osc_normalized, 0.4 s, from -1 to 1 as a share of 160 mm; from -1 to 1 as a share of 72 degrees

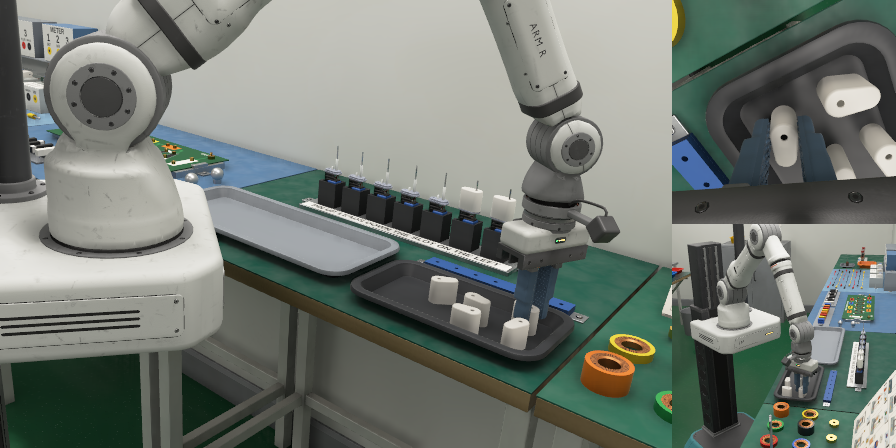R 571 -65 836, -1 0 -100, -97 -24 1, 21. Base. Camera 97 -739 1212, 27 90 -33, 96 -26 7

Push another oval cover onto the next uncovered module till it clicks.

[0.000, 0.025, 0.265, 0.000, 0.000, 0.003, 0.73, 0.000, 0.000, 0.000]
